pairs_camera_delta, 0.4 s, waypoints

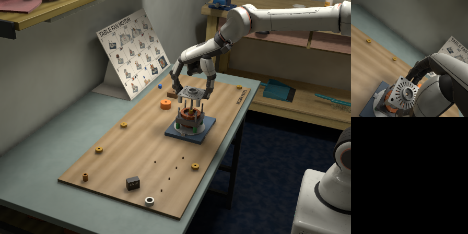R 58 -89 1340, -5 86 51, -93 -23 30, 76, tips 22 18 177, 33 115 178, 9 115 178, -15 60 80, -31 59 72. Base. Camera 766, 4 -86 -50

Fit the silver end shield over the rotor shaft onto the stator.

position x=-1 y=+10 z=+6 rotation rx=-0.2 ry=-0.1 rz=+0.3 grip=-14 thumb thumb_x=+1 thumb_y=+19 thumb_z=-1 index index_x=-1 index_y=-9 index_z=-1 middle middle_x=+0 middle_y=-9 middle_z=-1 ring ring_x=+0 ring_y=+0 ring_z=+0 little little_x=+1 little_y=-1 little_z=+0 | base forward=+0 left=+0 turn_left=+0.0
